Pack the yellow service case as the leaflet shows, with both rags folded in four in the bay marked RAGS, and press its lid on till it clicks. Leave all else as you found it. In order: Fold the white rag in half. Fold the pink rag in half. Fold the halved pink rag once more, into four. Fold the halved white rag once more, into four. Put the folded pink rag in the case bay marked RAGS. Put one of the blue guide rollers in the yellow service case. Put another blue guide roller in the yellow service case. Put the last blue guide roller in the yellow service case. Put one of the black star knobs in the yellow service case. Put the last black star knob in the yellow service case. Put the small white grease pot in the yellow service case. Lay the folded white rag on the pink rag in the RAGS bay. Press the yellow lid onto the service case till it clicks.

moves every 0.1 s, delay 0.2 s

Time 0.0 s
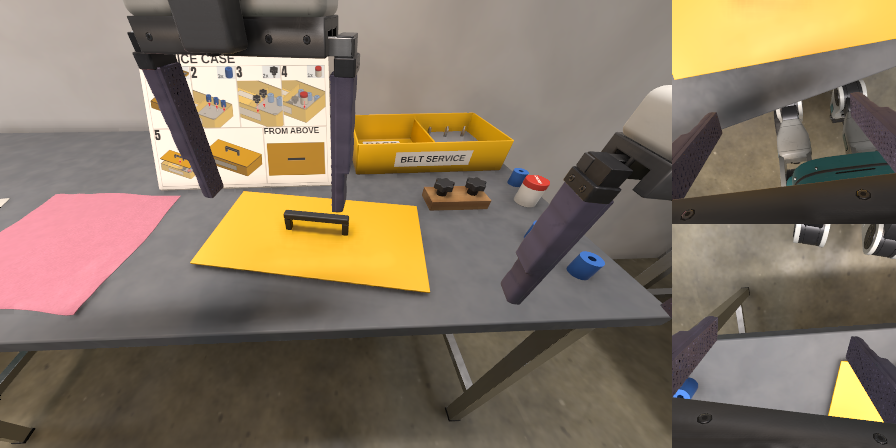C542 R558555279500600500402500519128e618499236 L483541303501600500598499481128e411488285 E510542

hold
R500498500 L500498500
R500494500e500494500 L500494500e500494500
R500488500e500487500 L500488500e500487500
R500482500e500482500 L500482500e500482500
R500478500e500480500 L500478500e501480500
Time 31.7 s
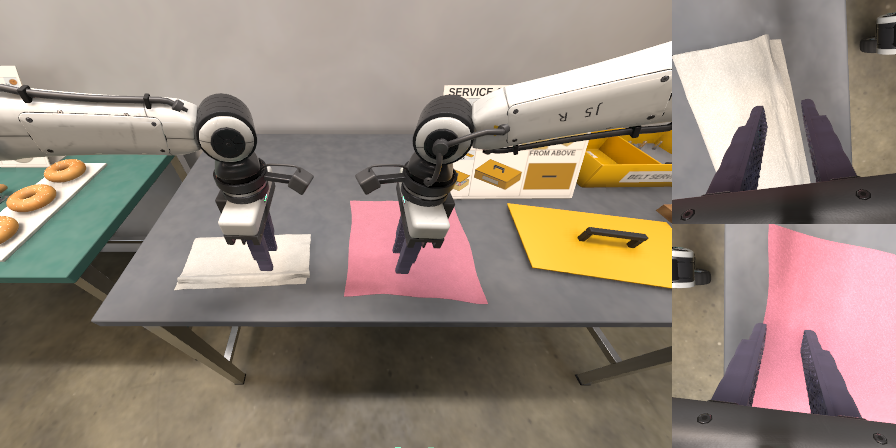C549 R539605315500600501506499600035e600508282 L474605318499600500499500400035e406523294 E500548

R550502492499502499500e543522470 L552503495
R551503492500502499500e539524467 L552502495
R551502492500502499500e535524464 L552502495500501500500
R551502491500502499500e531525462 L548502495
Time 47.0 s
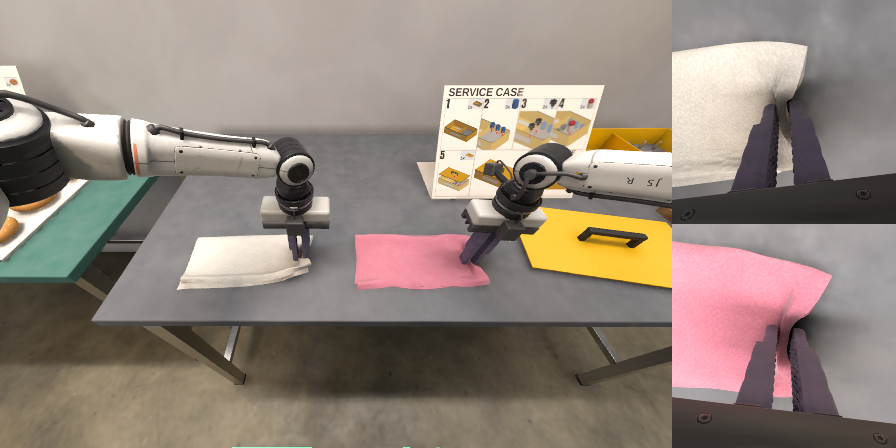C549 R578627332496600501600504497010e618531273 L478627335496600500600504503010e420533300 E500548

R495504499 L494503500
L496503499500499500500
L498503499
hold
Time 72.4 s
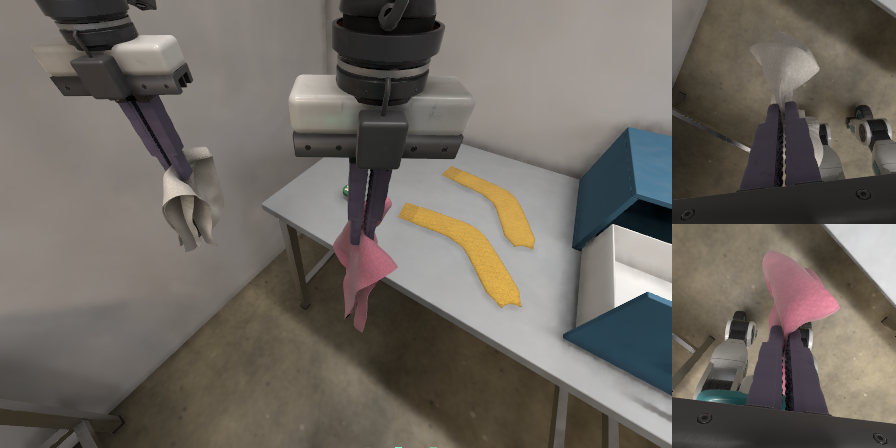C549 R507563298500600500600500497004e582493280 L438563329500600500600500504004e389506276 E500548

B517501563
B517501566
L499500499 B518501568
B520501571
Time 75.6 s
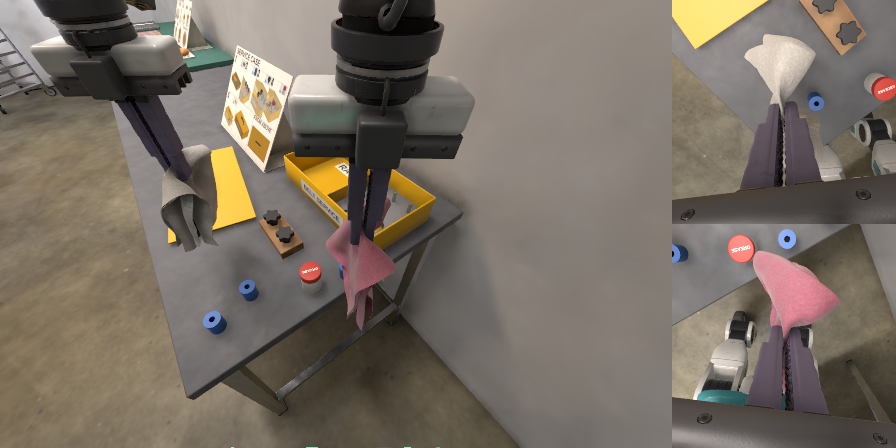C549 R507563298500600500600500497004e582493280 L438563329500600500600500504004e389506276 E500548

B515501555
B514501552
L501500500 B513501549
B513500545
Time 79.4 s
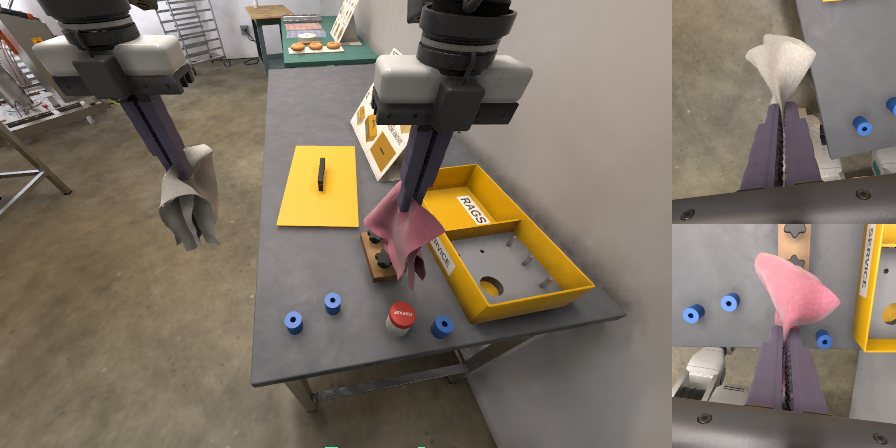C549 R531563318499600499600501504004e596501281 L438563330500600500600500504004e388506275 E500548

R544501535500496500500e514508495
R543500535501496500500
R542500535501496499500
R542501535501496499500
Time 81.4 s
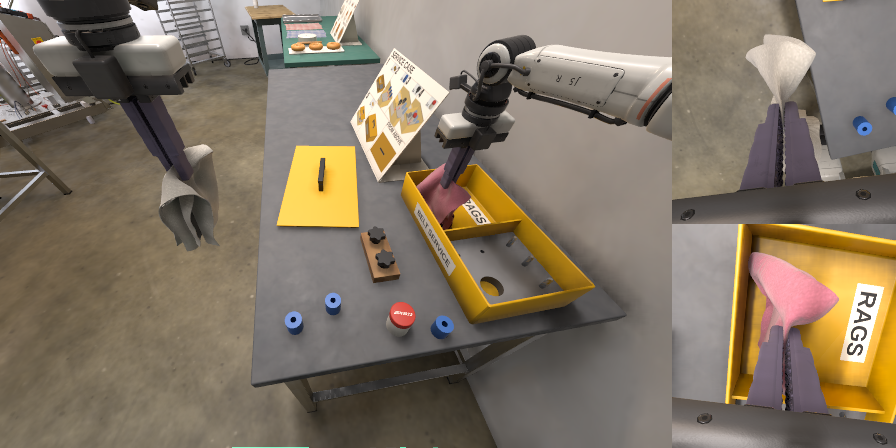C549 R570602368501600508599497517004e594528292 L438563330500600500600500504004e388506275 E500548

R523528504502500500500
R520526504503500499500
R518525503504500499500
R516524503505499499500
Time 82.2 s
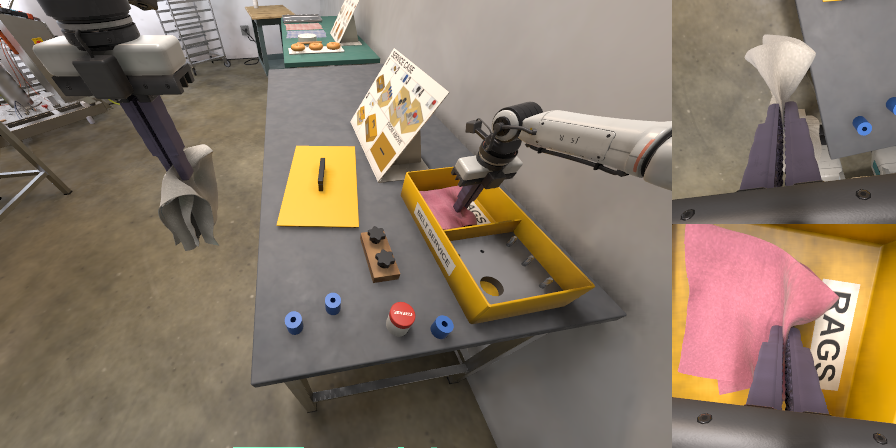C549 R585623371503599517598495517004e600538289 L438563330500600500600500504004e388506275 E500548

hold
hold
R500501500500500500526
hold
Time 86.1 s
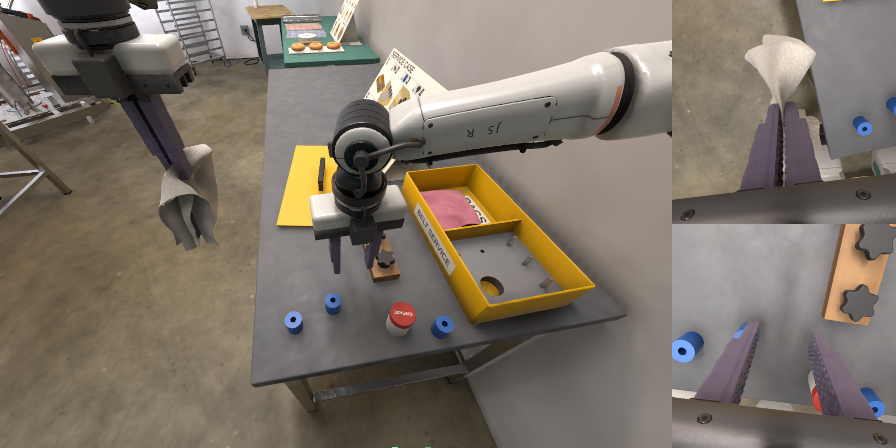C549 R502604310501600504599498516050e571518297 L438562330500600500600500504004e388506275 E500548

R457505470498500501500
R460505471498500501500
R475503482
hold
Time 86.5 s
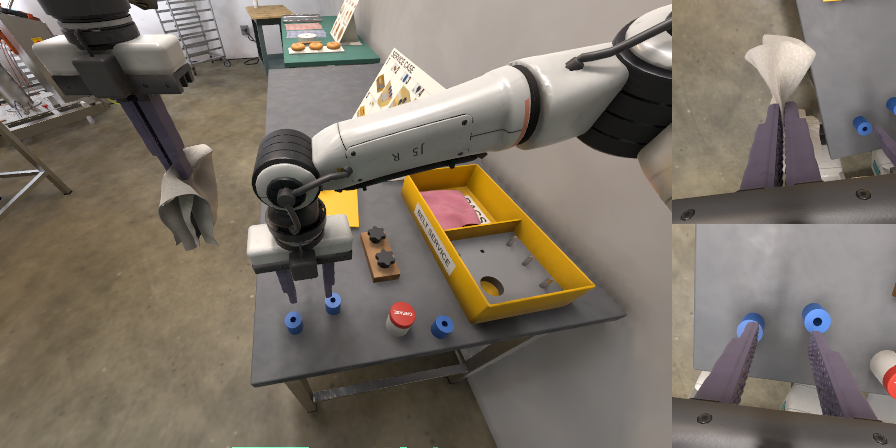C549 R481606295500600501599500516050e553520299 L438562330500600500600500504004e388506275 E500548

hold
R501500501
hold
hold
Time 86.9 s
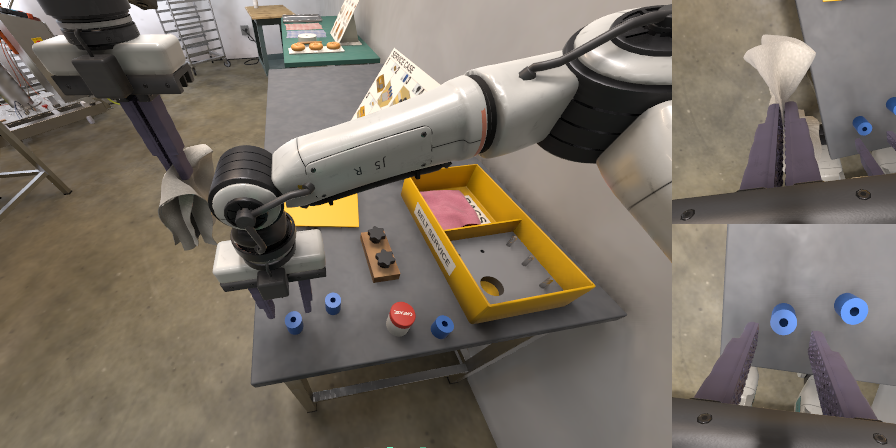C549 R479606294500600500599500516050e551520299 L438562330500600500600500504004e388506275 E500548

R500516500
R499530500e493513502
R499531500499499500500e493514502
R500525500
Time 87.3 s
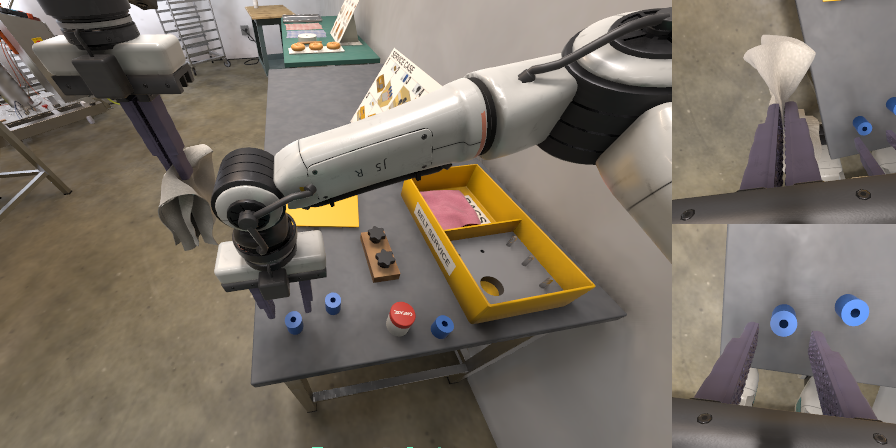C549 R479613294500600500599500516050e550523299 L438562330500600500600500504004e388506275 E500548

R500522499500500500500
R500519500
R500511500
hold
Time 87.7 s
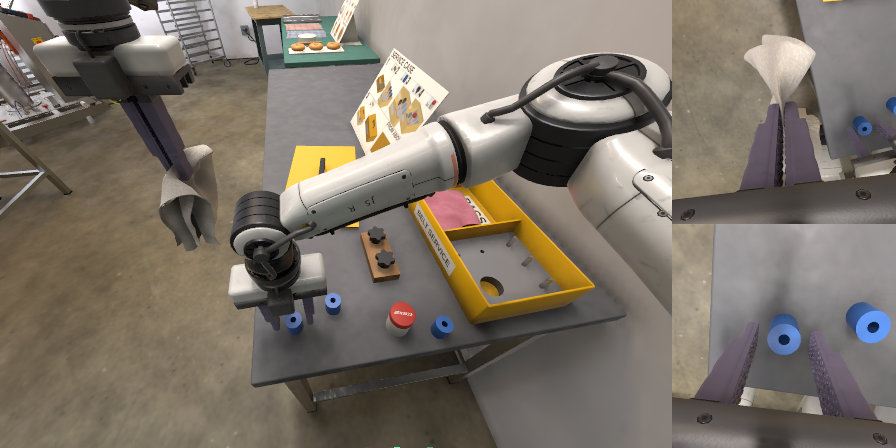C549 R479623294500600499599500517050e548529300 L438563330500600500600500504004e388506275 E500548

hold
R500500500500500500460
R500500500500500500460
R500500500500500500460
hold
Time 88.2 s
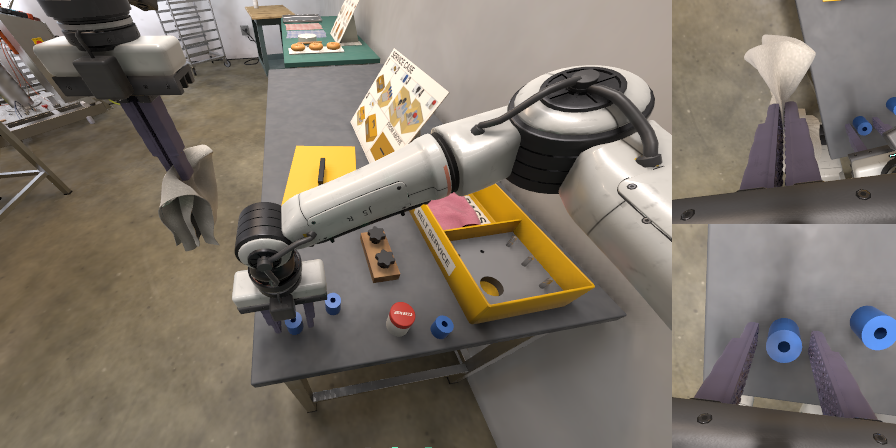C549 R479624294500600500599500517050e548529300 L438563330500600500600500504004e388506275 E500548

R500500500500500500460
R500500500500500500490
R500500500500500500490
R500500500500500500490
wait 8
R501500500
hold
hold
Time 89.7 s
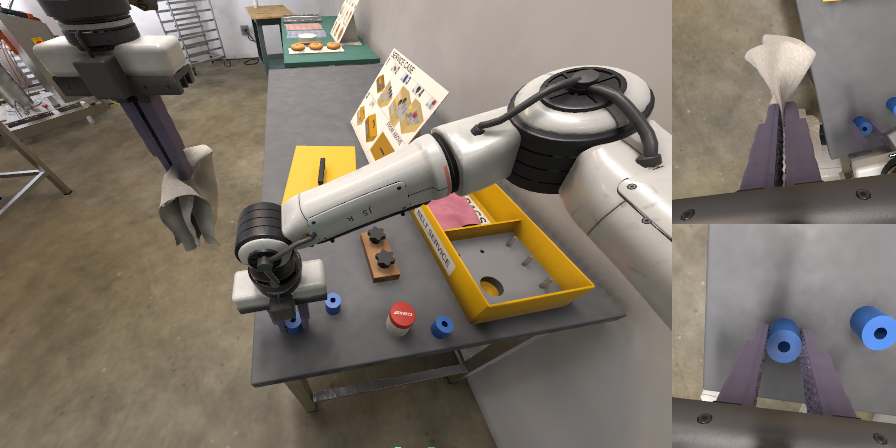C549 R479624294500600500599500517031e548529300 L438563330500600500600500504004e388506275 E500548

hold
R500485500
R500469500
R500457500
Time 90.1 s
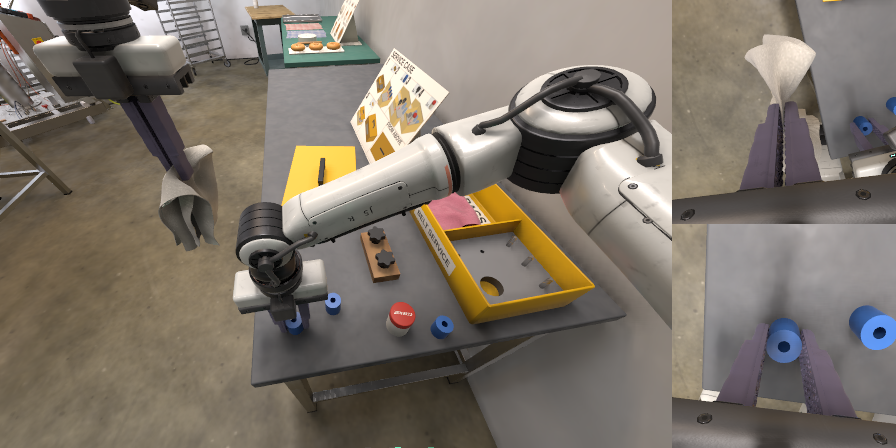C549 R479622294500600500599500517031e549528300 L438563329500600500600500504004e388506275 E500548

R501453500
R509458503
R520469507
R533483512
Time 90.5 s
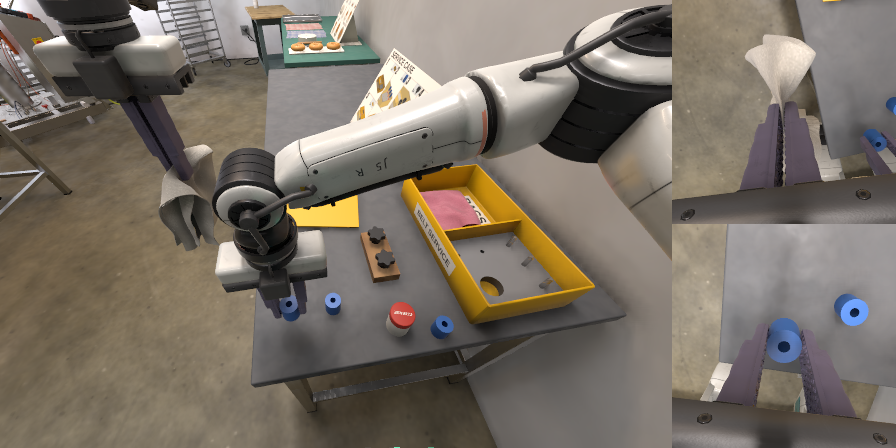C549 R481603294500600500599500517031e554518298 L438563330500600500600500504004e388506275 E500548

R543494516
R548499518
R550500518
R549501517
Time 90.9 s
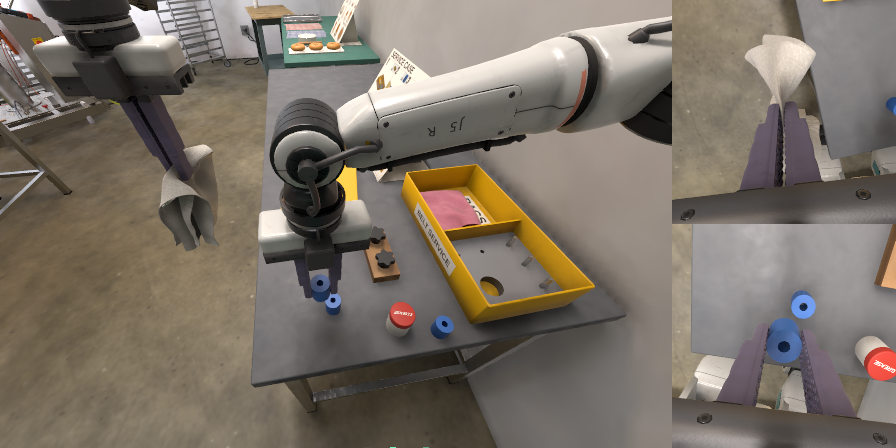C549 R501598301499600500599501517031e572516297 L438563330500600500600500504004e388506275 E500548

R549501518
R549500518e542501483
R549500518e539501481
R549500517
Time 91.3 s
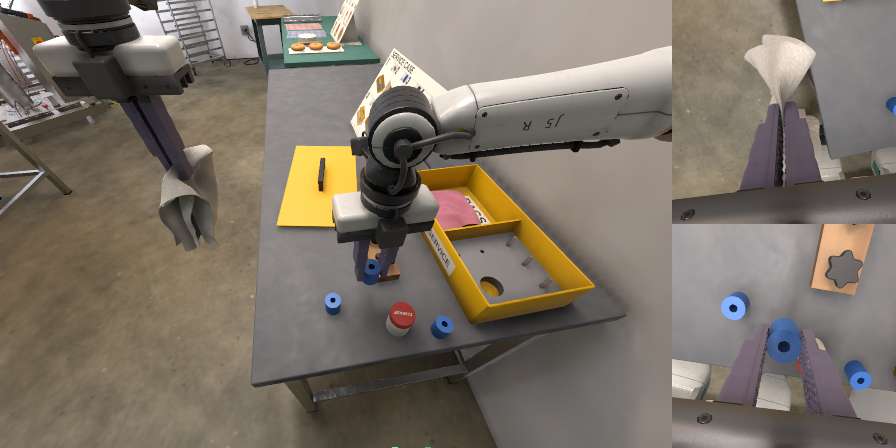C549 R522598309499600500599501517031e592517290 L438563329500600500600500504004e388506275 E500548

R549500517
R549500518
R549500518
R549500518
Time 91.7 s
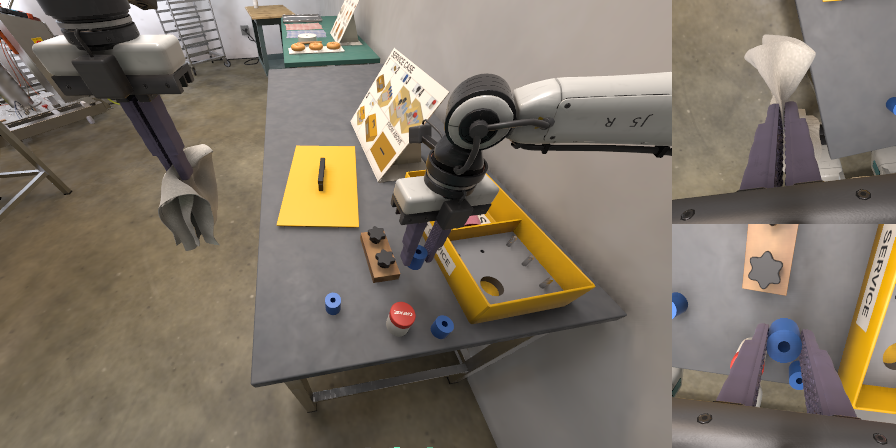C549 R544598317499600500599501517031e607520281 L438562330500600500600500504004e388506275 E500548

R549500518e521504480
R549500518e518503481
R549500518e515504483
R548500518
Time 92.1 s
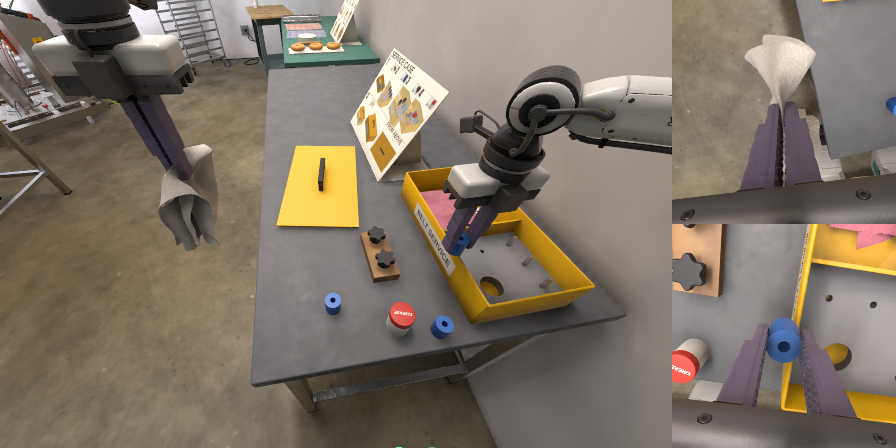C549 R566599324499600499599501517031e617523272 L438563330500600500600500504004e388506275 E500548

R548499518
R549499518
R549500518
R549501518
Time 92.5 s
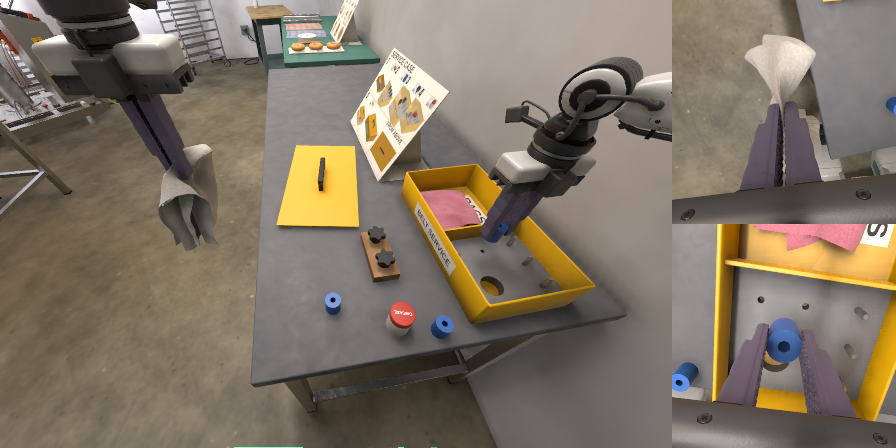C549 R585598331499600499599501517031e622525266 L438562330500600500600500504004e388506275 E500548

R546500517
R528499510
R509500503
hold
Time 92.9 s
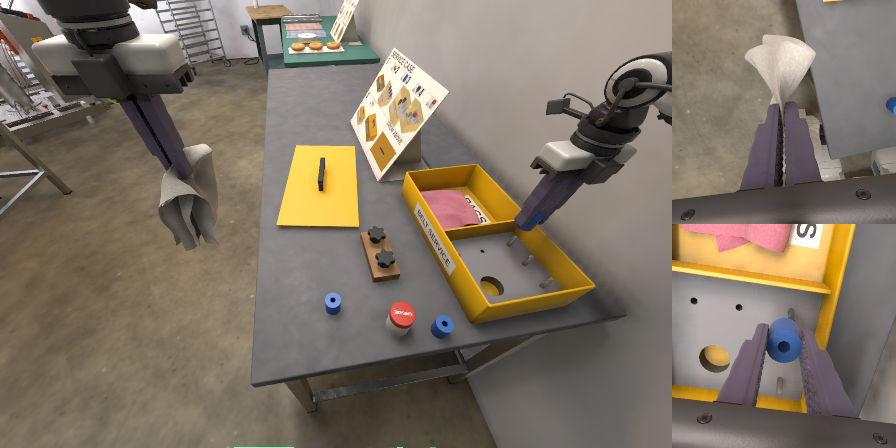C549 R603598337499600499599501517031e623527265 L438562330500600500600500504004e388506275 E500548

hold
hold
hold
R498515502
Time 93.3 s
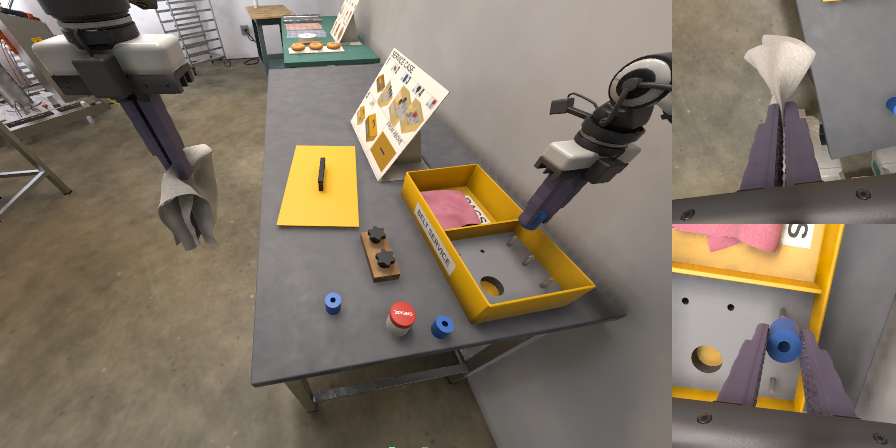C549 R603598337500600500599500517031e623527265 L438562330500600500600500504004e388506275 E500548

R498529503e498506504
R499527502e499505502
R500517500e500504501
R500515499
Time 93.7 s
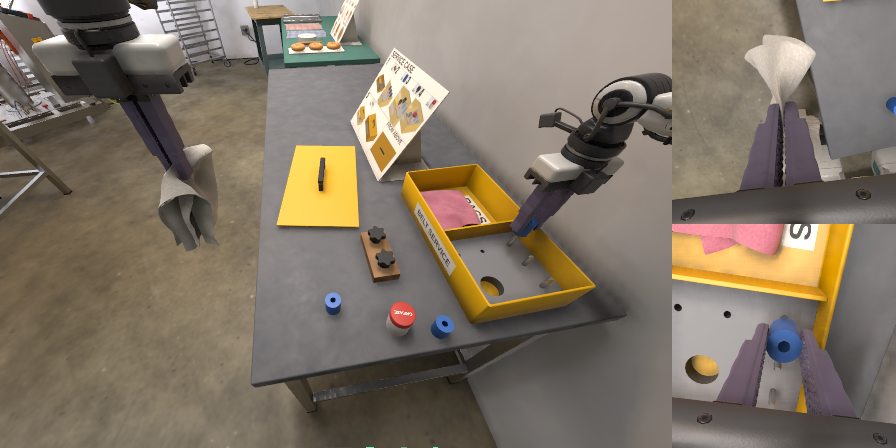C549 R603607338500600499599500517031e622529267 L438563329500600500600500504004e388506275 E500548

R500517500
R500519501
R500518500
R500511500501500500500
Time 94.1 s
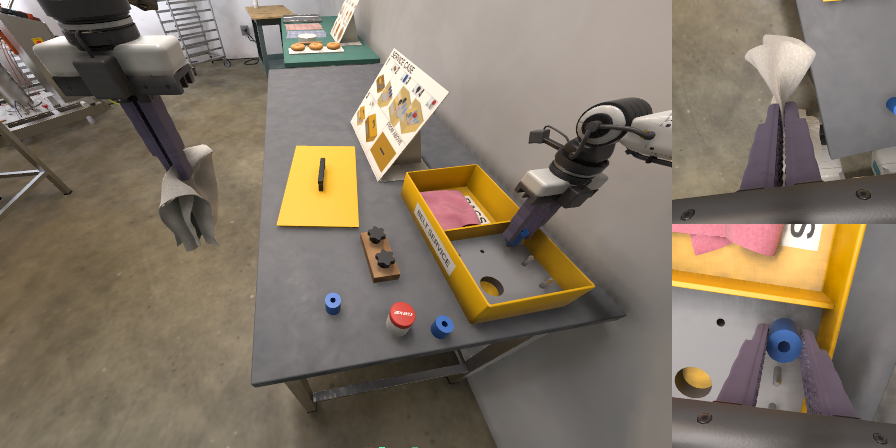C549 R603616338500600499599500517031e622532267 L438563330500600500600500504004e388506275 E500548

R500504500
hold
hold
hold
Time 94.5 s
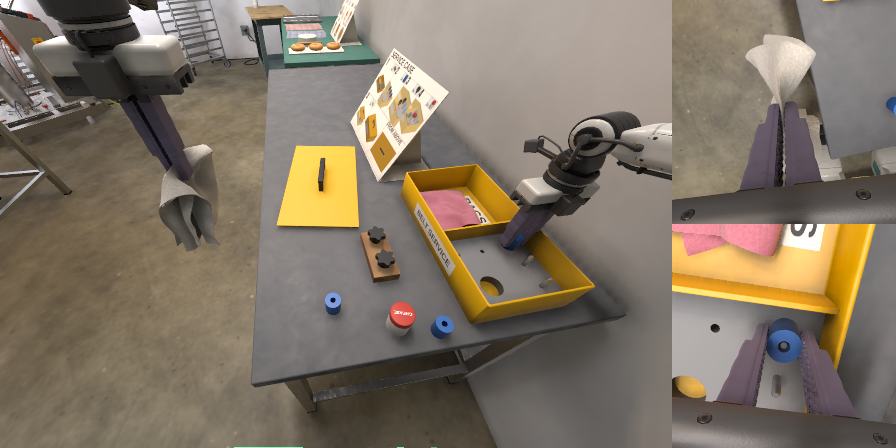C549 R603618338500600500599500517031e622533268 L438563330500600500600500504004e388506275 E500548

R500502500500500500510
R500502500500500500506
hold
hold
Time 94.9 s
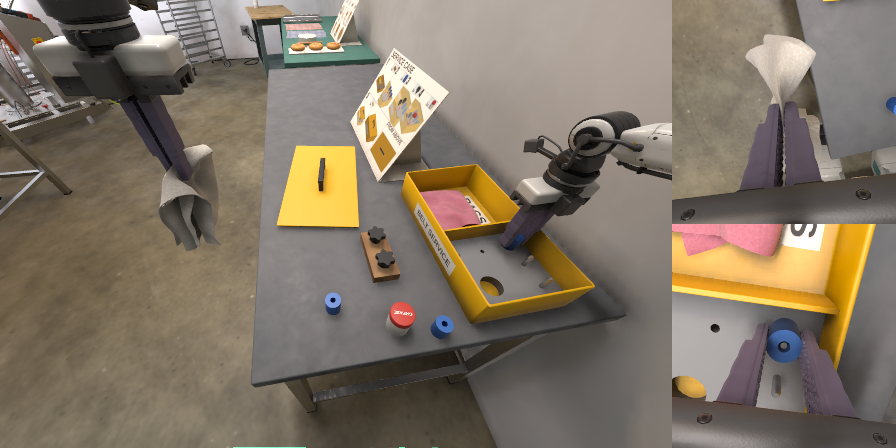C549 R603618338500600500599500517041e622533268 L438563330500600500600500504004e388506275 E500548

R500491500
R500477500
R497467499
R494461498
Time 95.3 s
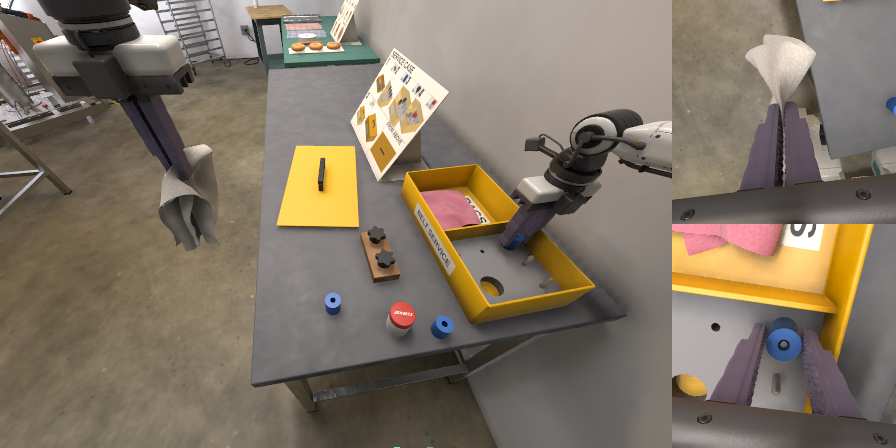C549 R603614338500600500599500517037e622531267 L438563329500600500600500504004e388506275 E500548

R482469494500500500513
R464486488e498491501
R452498483e495494506
R448502482e493496509
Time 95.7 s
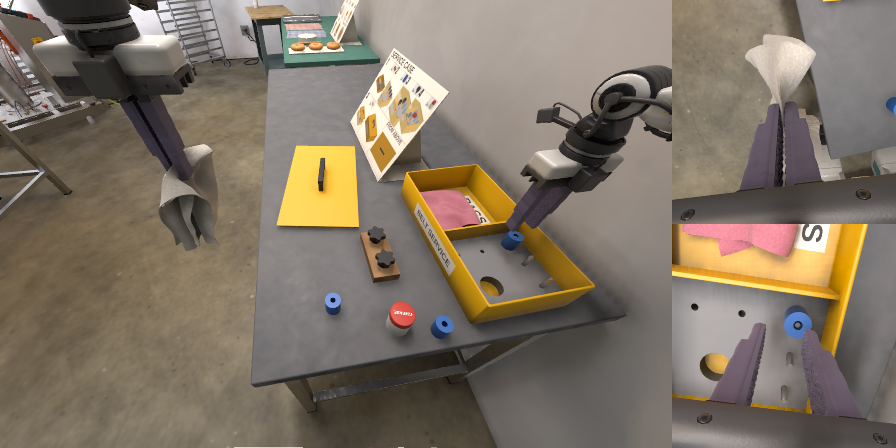C549 R594602335500600501599500517037e622527266 L438563330500600500600500504004e388506275 E500548

R448503482e491495511
R448502482
R448501482
R448501483
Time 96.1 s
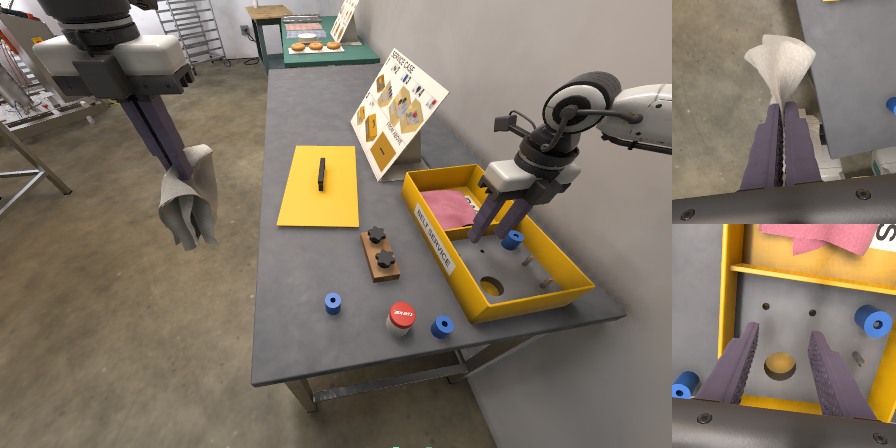C549 R571602327501600501599499517050e619525270 L438562330500600500600500504004e388506275 E500548

R448500483
R448500482
R448501482e473492522
R449502482e468492523
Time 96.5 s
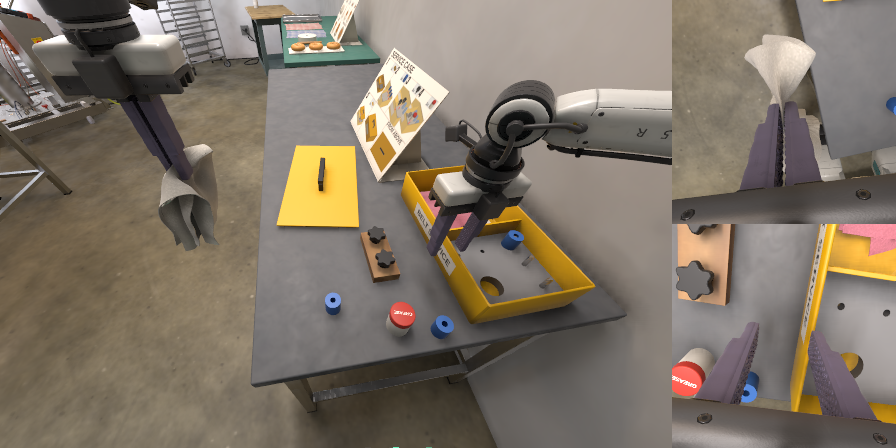C549 R548602320501600501599499517050e610523279 L438562330500600500600500504004e388506275 E500548

R449502482e465496523
R448503482e463497522
R448504483
R449505483
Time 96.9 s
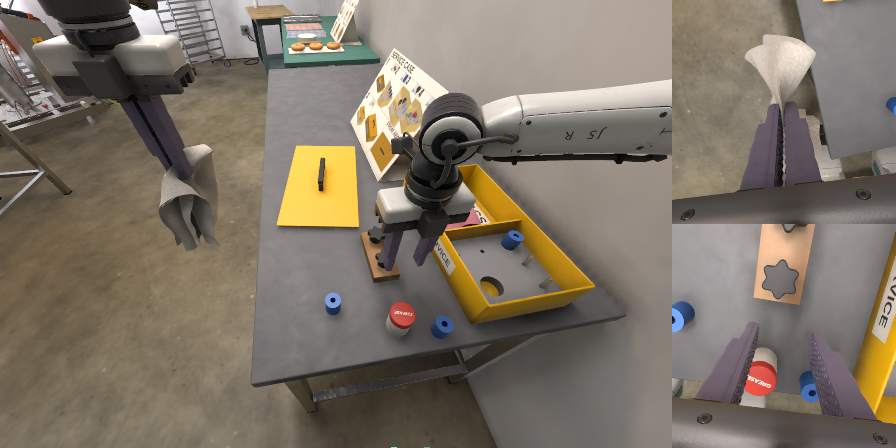C549 R525604312501600500599499517050e595520290 L438563330500600500600500504004e388506275 E500548

R449507483
R448507483
R460505486
R482502493
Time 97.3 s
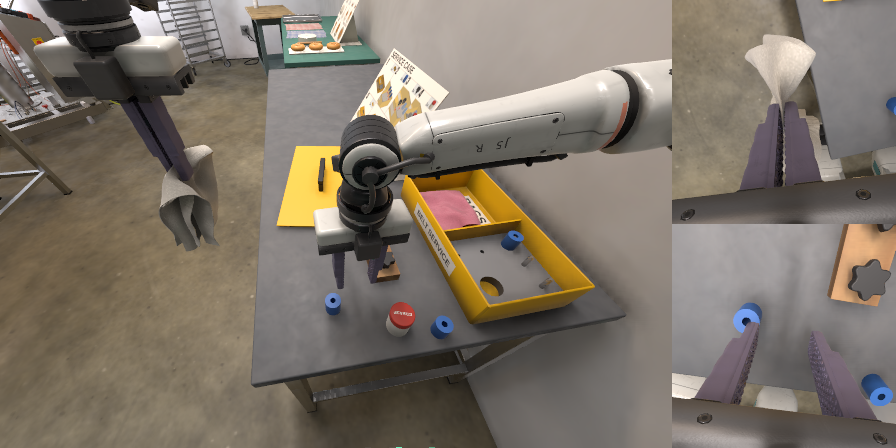C549 R502606305501600500599499517050e574521298 L438563330500600500600500504004e388506275 E500548

R497500499
R501500501
hold
hold
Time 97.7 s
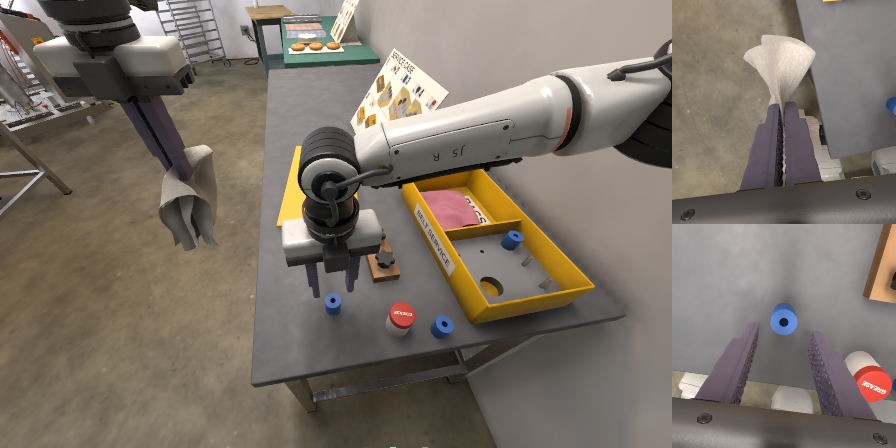C549 R497607303500600500599500517050e570522298 L438563330500600500600500504004e388506275 E500548

hold
R500515500499500500500
R500530500
R500532500
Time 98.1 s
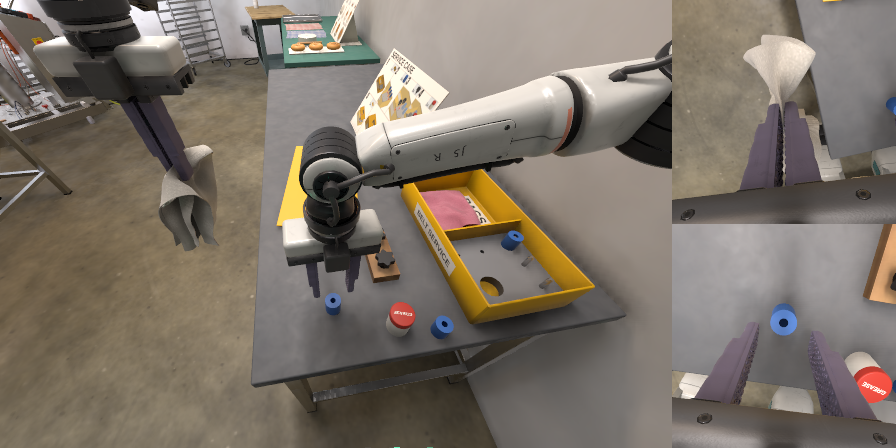C549 R497609303500600500599500517050e570523299 L438563330500600500600500504004e388506275 E500548

R500525500e495510502
R499521500
R500519500
R500512500
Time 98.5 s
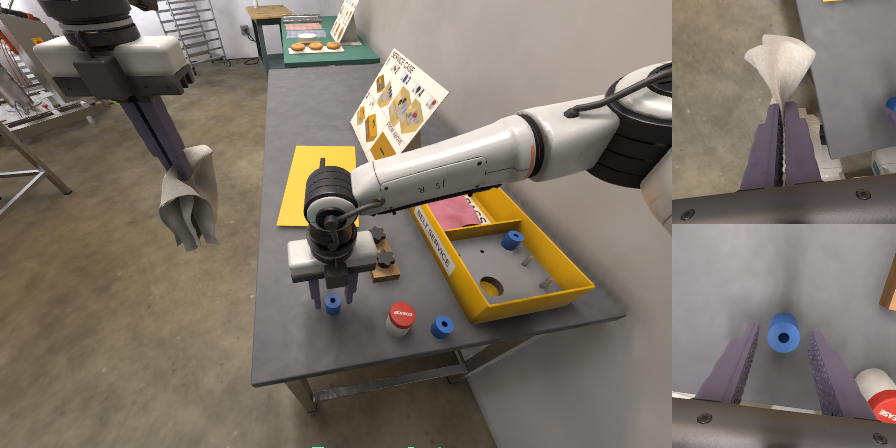C549 R497621303500600499599500517050e568529300 L438563330500600500600500504004e388506275 E500548

hold
hold
R500499500500500500460
R500499500500500500460
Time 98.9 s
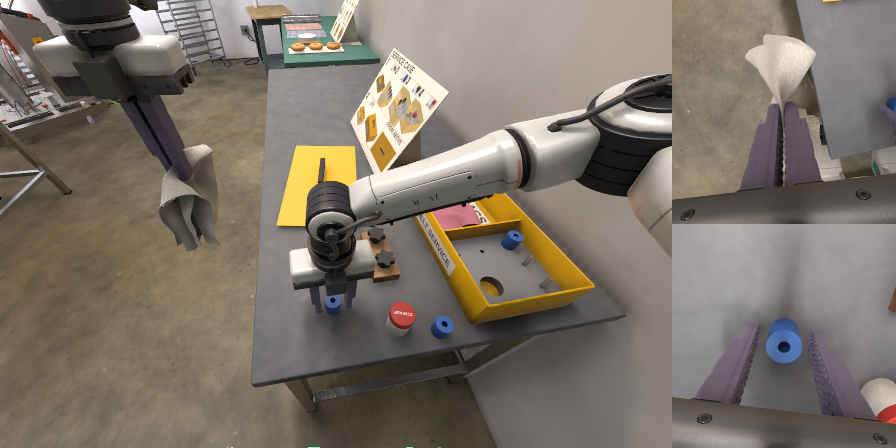C549 R497624303500600500599500517050e568531300 L438563330500600500600500504004e388506275 E500548

R500500500500500500460
hold
hold
R500500500500500500465
